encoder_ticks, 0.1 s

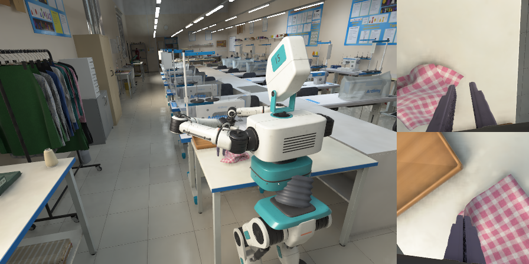R joints 90 -2 -94 58 -91 77 109, 560 68 59, 13 11 -98, -74 -65 -17, 2. L joints 104 49 -110 128 -108 70 -107, 432 164 66, 33 -7 -94, 18 98 -1, 26. Torso joints 276. Base. Camera -758 658 743, 89 -26 -37, -30 -95 -5
3074,2026,980,2710,1008,2930,3292,2,3228,2606,802,3507,822,2846,827,26,276,0,0,2048

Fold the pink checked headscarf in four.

3086,2067,992,2763,1020,2937,3328,0,3228,2576,816,3452,896,2874,843,26,276,0,0,2048
